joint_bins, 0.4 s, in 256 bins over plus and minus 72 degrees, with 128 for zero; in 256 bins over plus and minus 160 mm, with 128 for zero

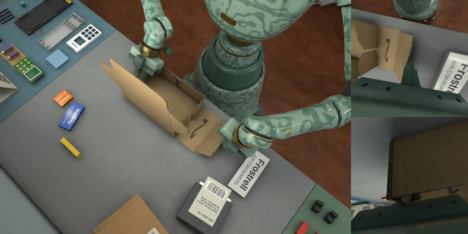R joints 22 25 -50 108 25 -90 81, 466 -131 31, 60 0 -80, -1 100 0, 9. L joints 37 43 -43 96 97 -100 64, 448 236 56, -1 -30 -95, 1 95 -30, 0. Torso joints 357. Base. Camera 791 317 935, -32 -26 -91, -65 76 1

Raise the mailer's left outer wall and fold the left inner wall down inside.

128 128 128 128 128 128 128 0 131 121 122 129 121 127 137 1 128 128 128 128
